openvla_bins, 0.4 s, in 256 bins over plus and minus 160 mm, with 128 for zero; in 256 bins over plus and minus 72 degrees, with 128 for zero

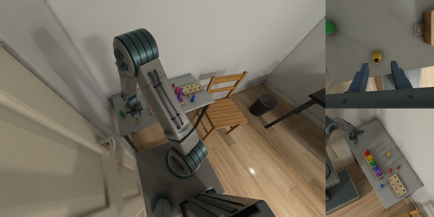R -190 48 806, 1 57 82, 96 -23 16, 40. Base. Head -19 55. Camera 775, 0 -57 -82

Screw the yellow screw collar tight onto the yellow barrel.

123 135 132 128 124 121 93 128 128 128 128 128
